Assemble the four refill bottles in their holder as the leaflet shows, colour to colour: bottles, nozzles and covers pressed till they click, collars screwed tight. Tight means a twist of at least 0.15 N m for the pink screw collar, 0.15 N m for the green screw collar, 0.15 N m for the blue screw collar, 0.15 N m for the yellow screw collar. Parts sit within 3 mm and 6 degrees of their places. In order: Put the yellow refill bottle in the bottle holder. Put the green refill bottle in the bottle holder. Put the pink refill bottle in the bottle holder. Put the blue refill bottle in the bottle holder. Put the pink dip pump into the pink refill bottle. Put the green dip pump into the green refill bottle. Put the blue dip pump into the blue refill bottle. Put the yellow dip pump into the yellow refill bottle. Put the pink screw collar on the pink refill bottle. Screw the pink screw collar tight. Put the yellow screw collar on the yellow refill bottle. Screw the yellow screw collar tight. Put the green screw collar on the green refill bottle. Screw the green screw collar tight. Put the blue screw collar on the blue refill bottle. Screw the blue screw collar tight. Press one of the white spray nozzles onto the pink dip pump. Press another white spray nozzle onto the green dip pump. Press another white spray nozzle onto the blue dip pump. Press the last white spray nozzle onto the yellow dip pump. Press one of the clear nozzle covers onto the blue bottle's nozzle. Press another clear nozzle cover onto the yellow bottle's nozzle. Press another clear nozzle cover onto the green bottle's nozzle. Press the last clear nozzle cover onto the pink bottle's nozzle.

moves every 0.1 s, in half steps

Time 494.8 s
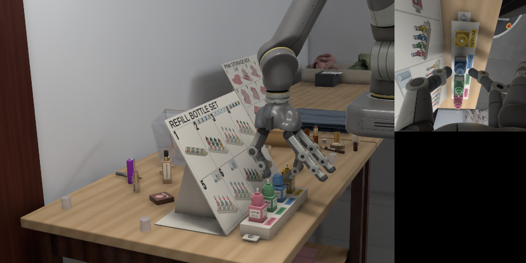C513 R544610588500600500591499459036t500469675i530625657m500529678r470621660e599462608

R502510499500476500500
Rt500504500m500495500
R498502501t500504500
Rm500495500
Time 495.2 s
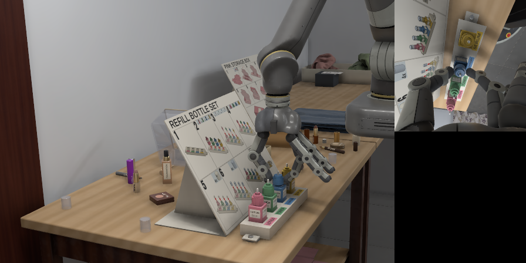C513 R544612588501600500595499470026t500474675i530625657m500523678r470621660e597462609

R501500502t500504501m500501500
Rt500505499i500499501m500490497r500502498
Rt500512496i500495504m500479492r500499501
Rt500517492i500492507m500470487r500495504
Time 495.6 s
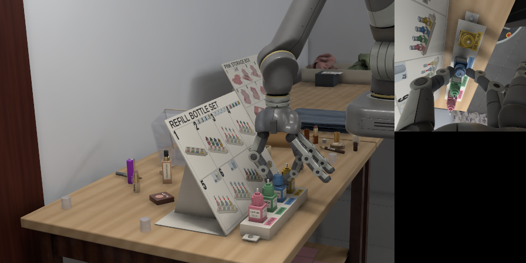C513 R544612588500600500595499469023t500476676i530623658m500522678r470620662e597462609

Ri500493506m500472488r500493505
Rt500518493i500492506m500471488r500492506
Ri500491506r500492505
Ri500493505r500492505
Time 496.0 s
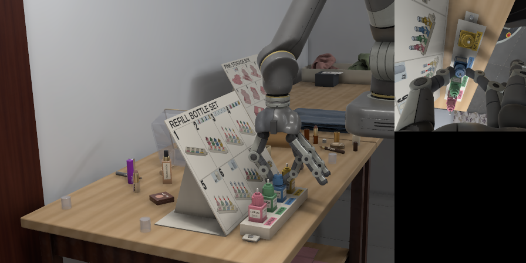C513 R544612588501600500595499469021t500476675i530612667m500521678r470611668e597462609

Ri500492505r500493504
R500500500501512502500i500492505r500492504
R500500500501534502500
R500500500500562500500i500495503r500493503e512502480
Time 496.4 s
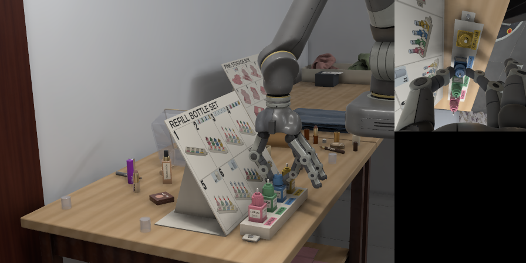C513 R544612588500600500591500458021t500476675i530604672m500520678r470601673e598462608

R498500501500590500500i500496502r500494503
R500500500500606500500
R501500502500608500500e519506469
R501500502500598500500t500509497m500485495r500499500
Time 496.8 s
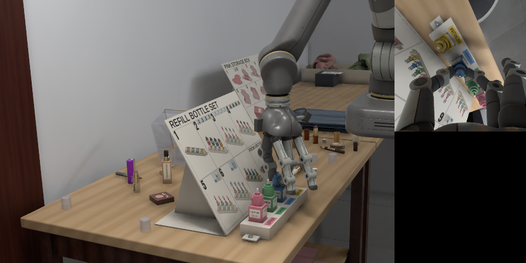C513 R544612588500600500536499407021t500476675i530600674m500520678r470596676e601463601

R500500500500578500500t500499500i500501499m500499500r500502499
R501500502500550500500t500499500m500501500
R501500502501522502500t500498500m500502500
Rt500497500i500501500m500503500
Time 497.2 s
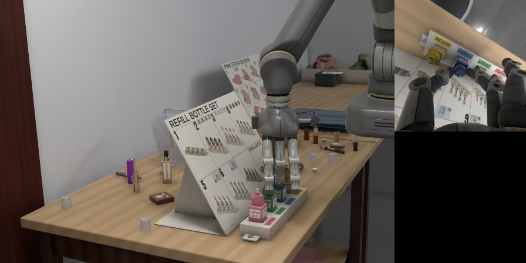C513 R544612588500600500495500400026t500474675i530600674m500523678r470597675e603464598

Rt500494500i500507496m500506500r500508496
Rt500494500i500514491m500506500r500516490
R500498500500498500500t500497500i500516489r500516490
R500484500500482500500i500515489r500516489e508492506
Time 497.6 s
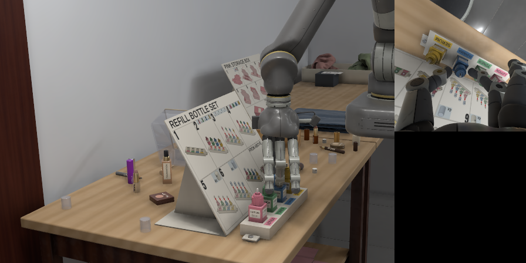C513 R544612588500600500495500400037t500469676i530613666m500529678r470610667e603464598

R500470500500462500500i500511492e514484520
R500476500500440500500r500509493e504486527
R498492501500422500500i500503497r500506495e492492525
R498498501500414500500i500501499e486496524
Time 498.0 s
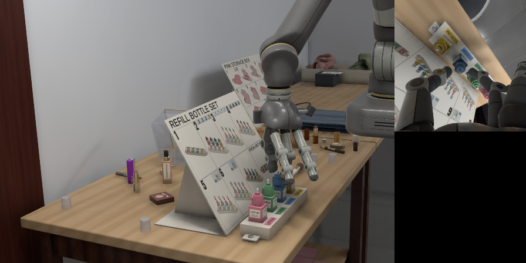C513 R544607588500600499539500408038t500469676i530623658m500530678r470623659e604461603

R500500500500412500500
R500510500500412500500i500501499
R500520500500416500500t500503500m500496499
R500520500500436500500t500504500m500494499
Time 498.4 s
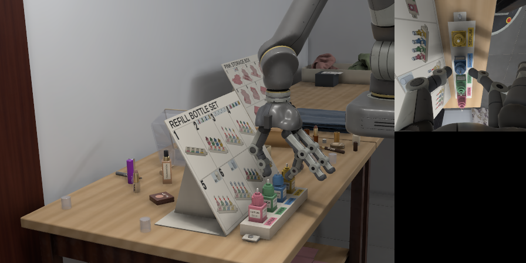C513 R544610588500600500588500453037t500469676i530624657m500529678r470624657e600461608

R500516500500462500500t500504500m500495500
R501510502500482500500t500504500m500496500
Rt500504500m500496500
Rt500504500m500495500
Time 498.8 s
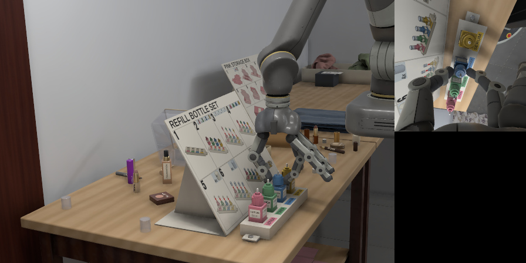C513 R544612588500600500595500470026t500474676i530624657m500523678r470624657e597462608

Rt500504500m500501500
Rt500501500m500497499
Rt500508497i500496504m500485495r500496504
Rt500515494i500493506m500475490r500493506
Rt500518493i500493506m500471488r500493506
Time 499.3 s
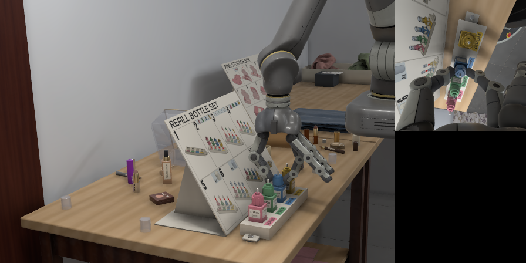C513 R544612588500600500595500470021t500476675i530621660m500521678r470621660e597462608

R500498500i500492506m500473488r500492506
Rt500518493i500492506m500472488r500492506
Ri500492506r500492506
Ri500492505r500492505
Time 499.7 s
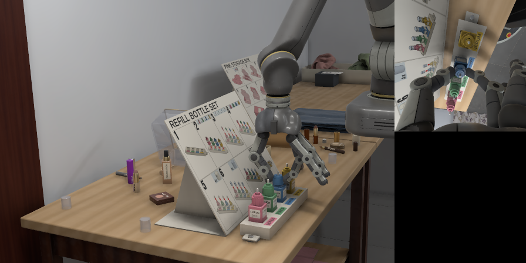C513 R544612588500600500595500470020t500477675i530612667m500520678r470612667e597462608

Ri500492505r500492505
Ri500493504r500493504
R500498500500502500500i500493504r500493504e506500492
R500498500500522500500
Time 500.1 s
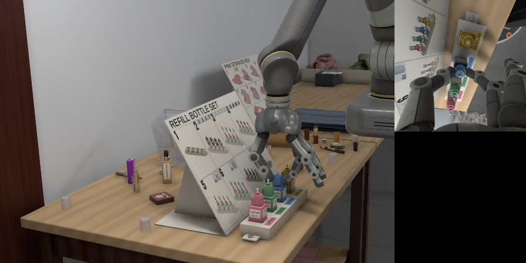C513 R544612588500600500595500469020t500477675i530603673m500520678r470603673e598462607

R500498500500546500500i500495502r500496502
R500498500500574500500
R500500500500598500500i500497501r500497501
R500500500500608500500i500496501e520506465
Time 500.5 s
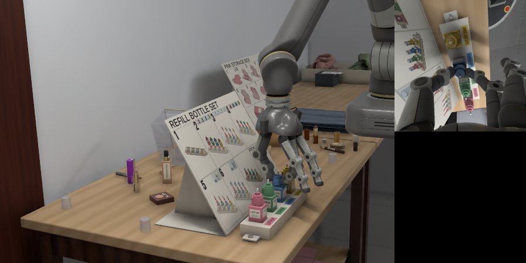C513 R544612588500600499565499424020t500477675i530598675m500521678r470598675e599463604

R500498500500606500500t500514495i500498501m500477491
R500498500502590499500t500505498i500501500m500491497r500501500
R500500500502570499500t500499500m500501500
R500500500500540500500t500498500m500502500
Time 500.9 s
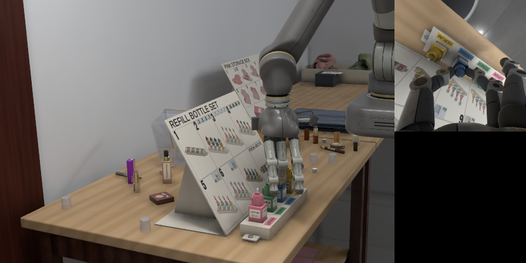C513 R544612588500600500501500400023t500476675i530597675m500522678r470598675e603464597

Rt500497500m500503500
Rt500496500m500503500
Rt500494500i500513493m500506500r500512493
Rt500496500i500517490r500515491
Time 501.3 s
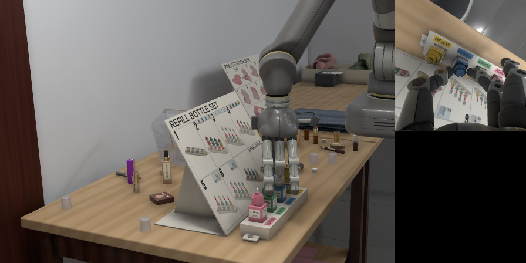C513 R544612588500600499495499400031t500471676i530600674m500526678r470601674e603464597

R500496500500496500500t500497500i500520487r500516490
R500480500500480500500i500514490r500513490
R500468500501458502500i500510492r500510492e516484523
R501478502501436502500i500506495r500505496e506488523
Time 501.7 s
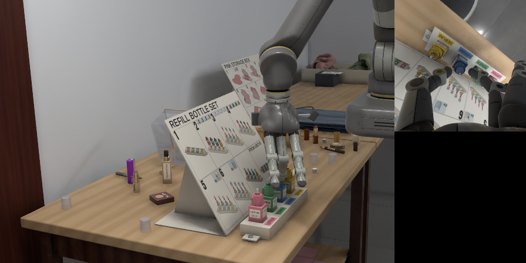C513 R544608588500600500512500401037t500469676i530621660m500529678r470617664e605462600

R501494502500420500500r500507494e491494523
R498500501500412500500i500503497r500505496
R500504500500412500500r500504497
R500512500500412500500
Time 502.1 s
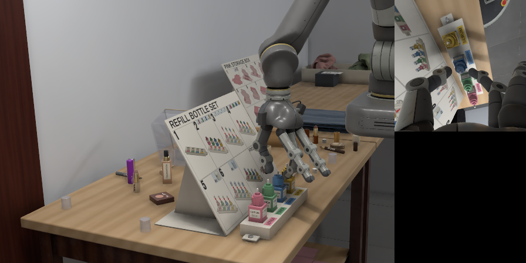C513 R544608588500600500564500423037t500469676i530623658m500529678r470623658e602461606

R500520500500418500500t500504500i500502498m500495500e478506508
R500520500500442500500
R500514500500468500500t500504500m500495500
R500506500500486500500t500504500m500495500
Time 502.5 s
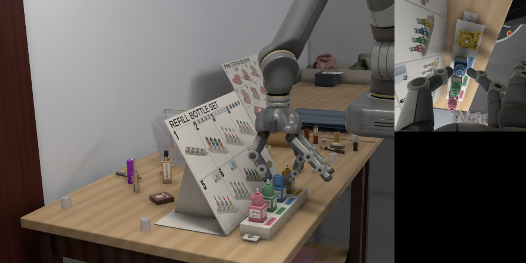C513 R544612588500600500595500468030t500472676i530622659m500525678r470624657e598462607

R500502500t500504500m500495500
Rt500504500m500495500
Rt500499500m500499499
Rt500506498i500501499m500488496r500497503
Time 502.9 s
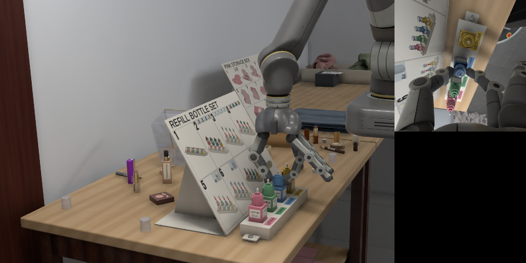C513 R544612588500600500595500470025t500474676i530622660m500522678r470624657e598462607

Rt500514495i500497502m500477491r500493506
Rt500519493i500493505m500471487r500493506
Ri500493506r500492506
Rt500518493i500495503m500472487r500492506
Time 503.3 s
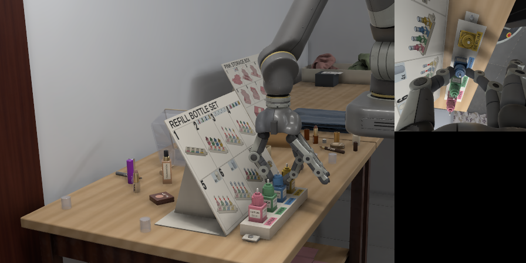C513 R544612588500600500595500469021t500476675i530612668m500520678r470616664e598462607

Ri500498502r500492506
Ri500496502r500492505
Ri500493504r500492505
Ri500493504r500492505
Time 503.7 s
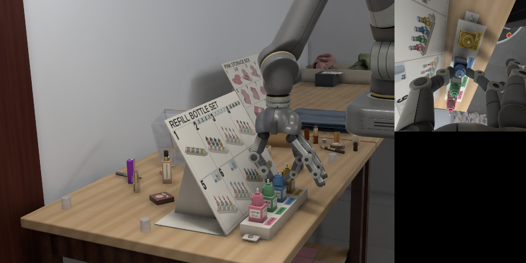C513 R544612588500600500595500469021t500476675i530605671m500520678r470606671e598462607

Ri500493504r500492505
R500498500500504500500i500494503r500494503
R500500500500526500500
R500500500500552500500i500496501
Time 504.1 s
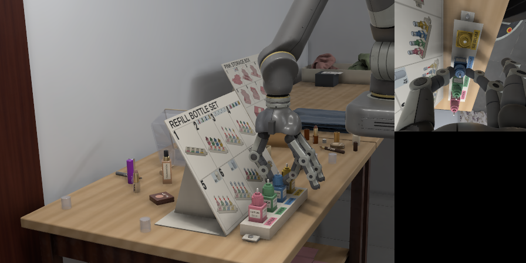C513 R544612588500600500590500456021t500476675i530599675m500520678r470599675e598462606

R500498500500578500500i500496501r500497501e514504476
R500500500500600500500
R500500500500608500500i500498501r500496501
R498500501500604500500t500512496m500480492r500499501e520508468
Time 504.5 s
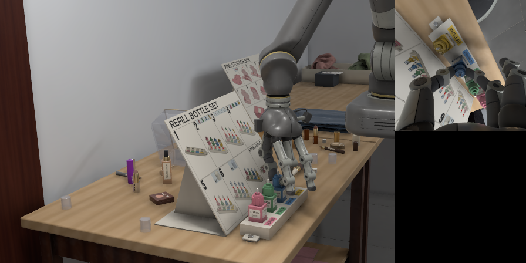C513 R544612588500600499534499406021t500476675i530595676m500520678r470595676e601463601

R500500500500588500500t500504499i500501500m500494498r500501500
R500498500500564500500t500499500m500501500r500502499
R498500501500534500500t500498500m500502500
R500500500t500497500m500503500
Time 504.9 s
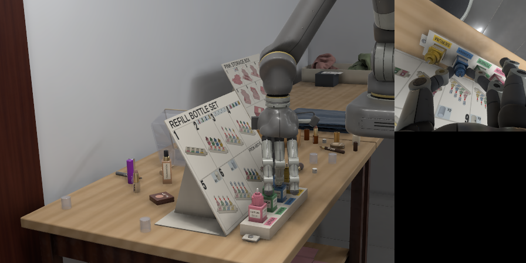C513 R544612588500600499494499400025t500474675i530596676m500523678r470597675e604465596

Rt500496500i500501499m500505500r500503499
Rt500494500i500515492m500506500r500514493
Rt500496500i500517491m500505500r500519489
R500490500500488500500i500516490r500516489
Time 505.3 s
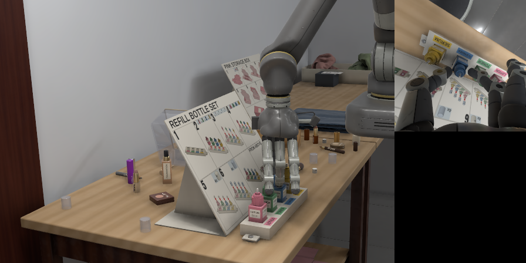C513 R544612588500600499496499400036t500469676i530610668m500529678r470612667e604465596

R501474502500466500500i500514490r500511491
R501472502500440500500i500512491r500510492e507484528
R498486501500414500500i500508493e498490525
R499504498501400502500i500503497r500504496e482496522
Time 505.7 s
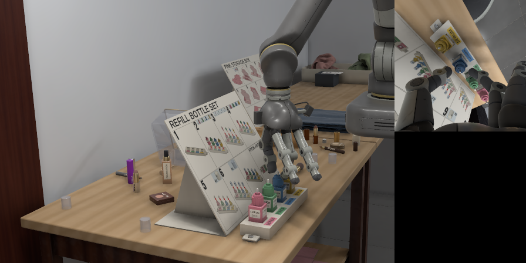C513 R544608588500600499548500412037t500469676i530621660m500529678r470624658e605462602

R500516500501398502500i500503497r500501499
R501520502500414500500t500504500i500504496m500495500
R500518500500442500500
R500512500500470500500t500504500m500495500
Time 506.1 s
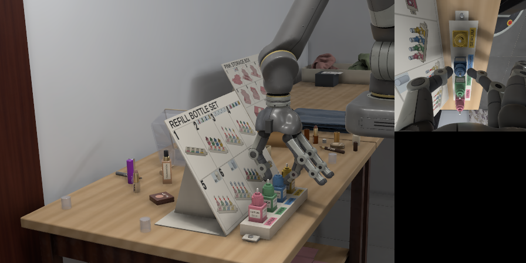C513 R544612588500600500588500452031t500472676i530620661m500525678r470622659e599462605

Rt500504500m500495500
Rt500504500m500495500
Rt500504500m500495500
R500500500500500500500t500500501m500499499
Rt500507498i500502498m500488496r500500499
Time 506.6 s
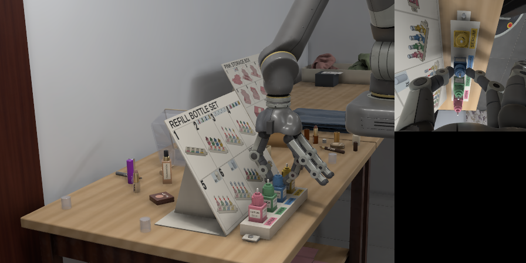C513 R544612588500600500589500454025t500474676i530620661m500522678r470622659e599462606

Rt500514495i500499501m500477491r500497503
Rt500518492i500495504m500472487r500494505
Ri500494505m500473488r500493505
Rt500519493i500493505m500472488r500492506
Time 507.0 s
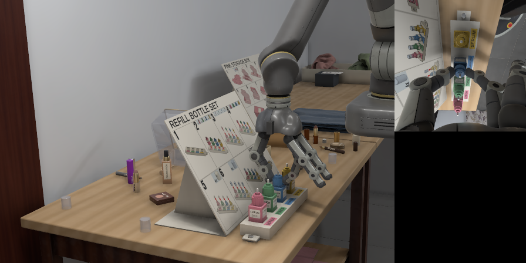C513 R544612588500600500588500453021t500476675i530615666m500520677r470614666e598462606

Ri500494504r500493505
Ri500496503r500493505
Rt500518493r500495503
R500500500500512500500
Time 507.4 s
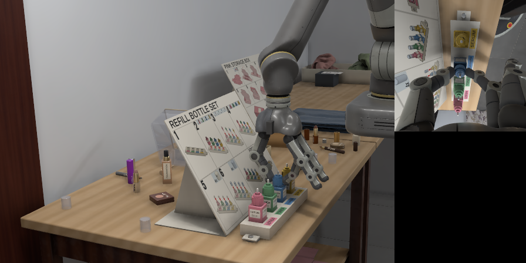C513 R544612588500600500588500452021t500476675i530608671m500520678r470606671e598462606

R500500500500534500500e509504485
R500500500500562500500r500497502
R500500500500590500500
R500500500500604500500t500509497m500485495r500498501e519508466
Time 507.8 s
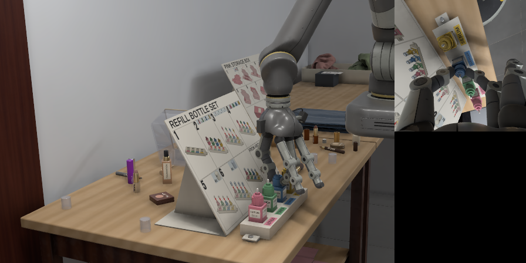C513 R544612588500600499549499413021t500476675i530609670m500520678r470604673e601463602

R500500500500606500500t500499500m500499500r500502499
R500500500500582500500t500498500m500501500
R498500501500538500500t500498500m500503500
Rt500497500m500503500
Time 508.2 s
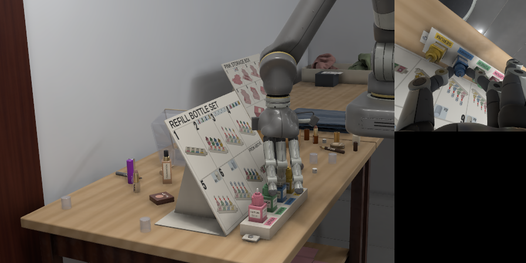C513 R544612588500600499503499400026t500474675i530609670m500523678r470606671e603465596

Rt500494500i500504497m500507500r500505496
Rt500495500i500507495r500506496
R501498502500498500500t500497500r500513490
R501486502500482500500i500512491r500513490
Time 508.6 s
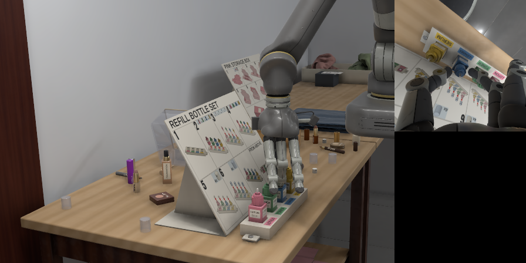C513 R544612588500600499506499400037t500469676i530614666m500529678r470615665e604465597

R500470500500462500500i500509492r500509492
R500474500500436500500i500508493r500509493e508486525
R500490500501416502500i500505496r500505496
R500508500501406502500i500508493r500504496
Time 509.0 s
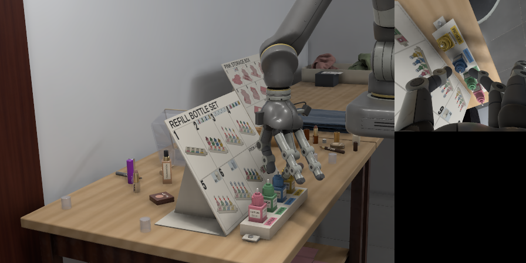C513 R544608588499600500556500417037t500469676i530621660m500529678r470623658e605462602

R500520500500406500500t500502500i500505495m500497500
R500522500500428500500t500504500i500502498m500495500
R500516500500456500500t500504500m500495500e485506497
R500510500500480500500t500504500m500495500e493504495
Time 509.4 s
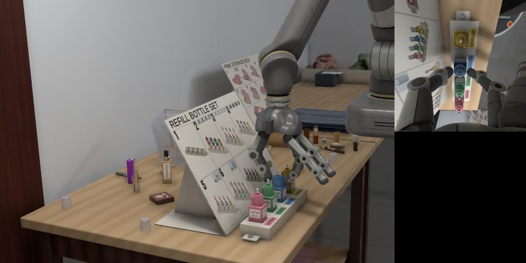C513 R544612588500600500588500453030t500472676i530625657m500525678r470624657e599462605

Rt500504500m500495500
R500500500t500504500m500495500
Rt500504501m500499500
Rt500501500m500497499
Rt500508497i500496503m500486495r500496503
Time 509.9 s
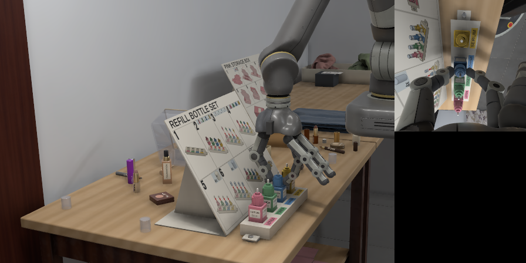C513 R544612588500600500588500453024t500475676i530625657m500523679r470624657e599463605

Rt500514494i500493506m500475490r500493506
Rt500518493i500493506m500470487r500492506
Ri500492506r500492506
Rt500518493i500492506m500471487r500492506
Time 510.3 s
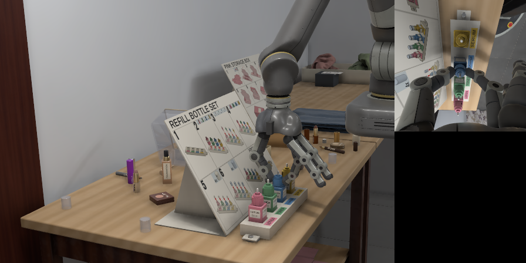C513 R544612588500600500588500453020t500477675i530617664m500520678r470616664e599463604

Ri500492506r500492505
Ri500492505r500492505
Ri500492505r500492505
Ri500492505r500492504
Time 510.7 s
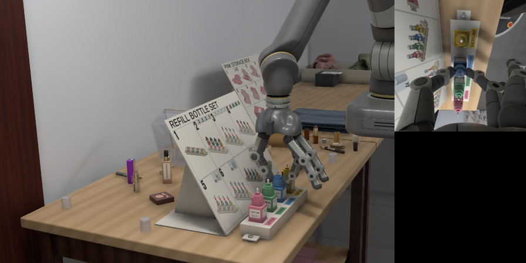C513 R544612588500600500588500453020t500477675i530607670m500520678r470606670e599463604

Ri500492504r500492504
R500498500500518500500r500493504
R500498500500542500500
R501500502500572500500i500495502r500495503
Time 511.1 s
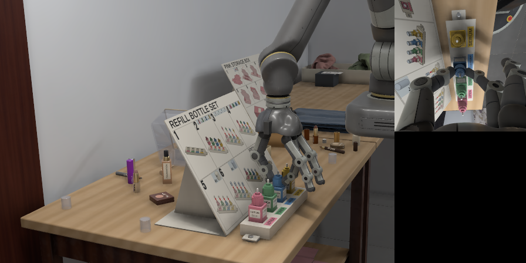C513 R544612588500600500580500440020t500477675i530598675m500520678r470598675e600463604

R501500502500596500500t500516494i500497501m500475489r500497501e517506468
R500498500502606499500t500507498i500499500m500489497r500500499
R500498500502604499500t500499500i500503499m500501500r500503499
R501500502500568500500t500498500m500502500r500503499
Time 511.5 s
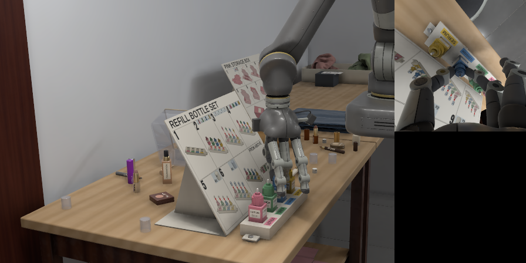C513 R544612588500600500524500403022t500476676i530596675m500521678r470596675e603465596

R501500502500524500500t500497500m500503500
Rt500496500m500503500
Rt500494500i500510494m500507500r500511494
Rt500496500i500516490r500518489
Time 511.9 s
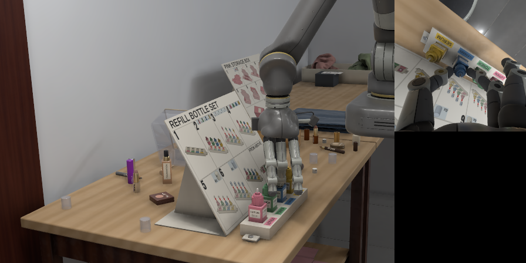C513 R544612588500600500504500400031t500471676i530601673m500526679r470600674e603465596

R500496500500494500500t500497500i500516490m500504500r500519488
R500480500500478500500i500514490r500514490e513490513
R500468500498456501500i500511492r500510493e516484526
R501478502500430500500i500508494r500506495
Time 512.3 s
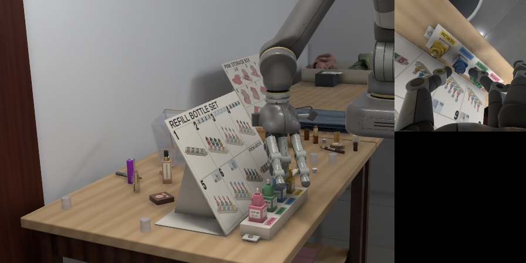C513 R544609588500600500522500402038t500469676i530620661m500530679r470621660e606463599

R501498502500412500500
R499514498500406500500i500501499r500501499
R500520500500410500500t500505500m500494500e476504512
R500518500500436500500
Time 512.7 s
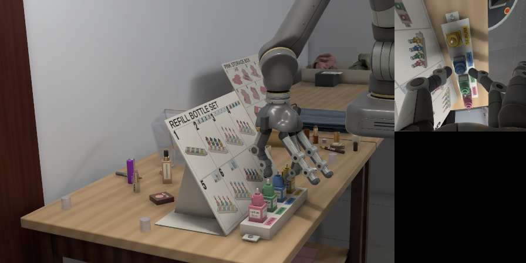C513 R544610588500600500580500439036t500469676i530623659m500529679r470622659e601462604

R500514500500464500500t500505500i500502498m500494500
R500508500500484500500t500505500m500494499
Rt500505500m500494499
Rt500505500m500499500
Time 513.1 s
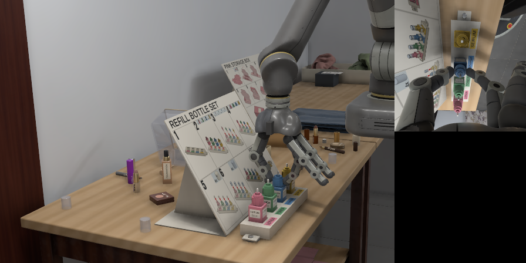C513 R544612588500600500589500454024t500475676i530622659m500522678r470622659e599463604

Rt500504499i500502498m500493498
Rt500510496i500499501m500482493r500499501
Rt500517493i500495504m500472488r500495504
Rt500518493i500492506m500471487r500491507
Rt500519493i500492506m500471487r500491507
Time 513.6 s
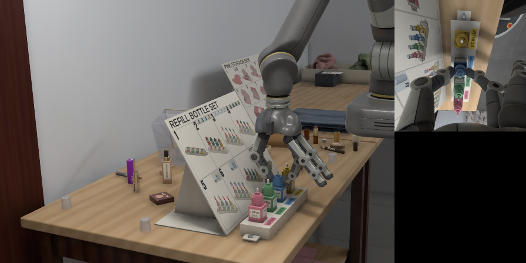C513 R544613588500600500589500454021t500477676i530617664m500521678r470617663e599463604

Ri500492506r500492506
Ri500492505r500492505
Ri500493505r500494504
Ri500495503r500494503
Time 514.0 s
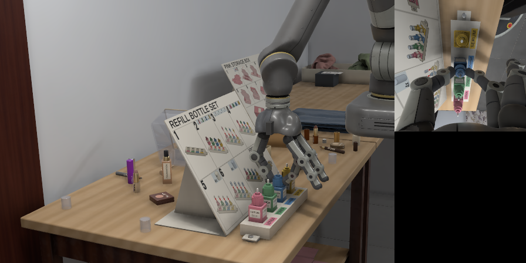C513 R544613588500600500589500454020t500477676i530607670m500521678r470607670e599463604

R500498500500506500500i500496502r500494503
R500500500500526500500i500499500r500495503
R500500500500550500500i500498501r500494503
R500498500500580500500i500496502e515504474
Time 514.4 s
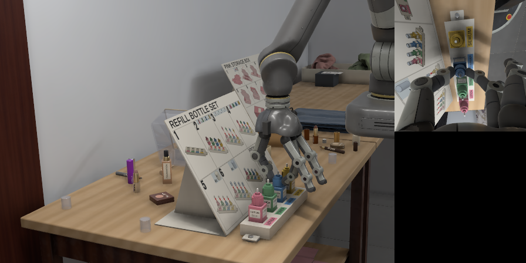C513 R544613588500600500577500436020t500477676i530604672m500521678r470601674e600463603

R500500500500600500500t500513495i500497502m500479492r500498501
R500500500500606500500t500504499i500501500m500494498r500502499
R500500500500596500500t500499500i500503498m500501500r500504498e522510467
R500500500501556502500t500498500m500502500
